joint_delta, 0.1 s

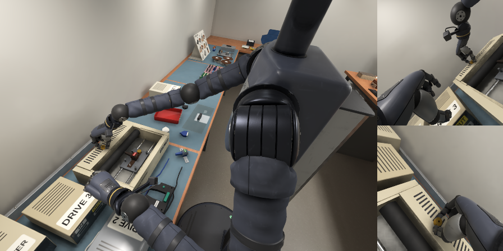R joints 51 -3 -62 48 24 -50 32, 653 66 119, 0 0 -100, 94 35 0, 8, tips 15 32 125, 15 65 125, 7 45 63, -10 42 56, -22 42 51. L joints -19 31 -4 116 16 -21 6, 487 262 181, 57 -6 -82, -78 26 -56, 40, tips 15 -9 124, 15 -84 126, 6 -44 74, -10 -40 66, -22 -39 60. Torso joints 864. Base. Camera 130 491 764, 21 -74 -63, -93 -35 10

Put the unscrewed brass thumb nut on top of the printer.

R500499500497500501499507t500492500i500507500m500501502r500500502l500500500 L501500500500500499500499t500501500i500499500m500500500r500500500l500500500 B500500500
